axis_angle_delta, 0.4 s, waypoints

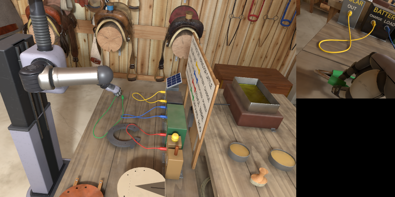R 345 230 30, 11 45 -89, 97 -23 0, 3, tips 14 28 104, 14 51 105, 5 37 58, -8 34 53. Base. Camera 564 -913 759, -1 84 -54, 100 6 7

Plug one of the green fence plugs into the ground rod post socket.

position: 3.2 -8.2 4.2; rotation: -0.27 -0.52 -0.81 11.9; gripper: 0.0; thumb: 0.1 0.8 -0.3; index: 0.0 -0.9 -0.3; middle: 0.0 0.0 -0.4; ring: 0.0 0.0 -0.3
